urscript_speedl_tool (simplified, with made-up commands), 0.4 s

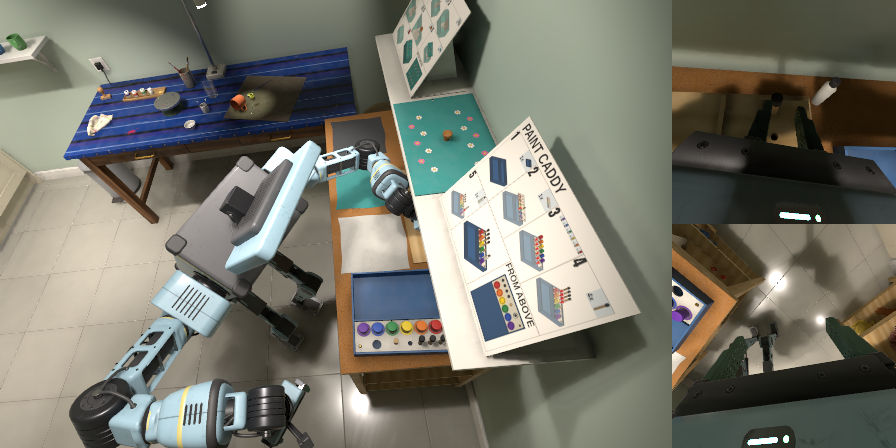R -213 893 35, 0 100 0, -49 0 -87, 110. L 256 1013 607, 75 65 -8, -12 2 -99, 32. Base. Camera 1127, -10 84 53, 99 12 0

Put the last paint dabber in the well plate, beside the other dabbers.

right: speedl(in_tool([0.000, 0.000, 0.000, 0.00, 0.00, 0.00]), a=5)
right: rq_move(0)
left: speedl(in_tool([0.004, -0.022, 0.006, 0.02, 0.02, -0.03]), a=5)
left: rq_move(181)
set_base([0.000, 0.000, 0.000])
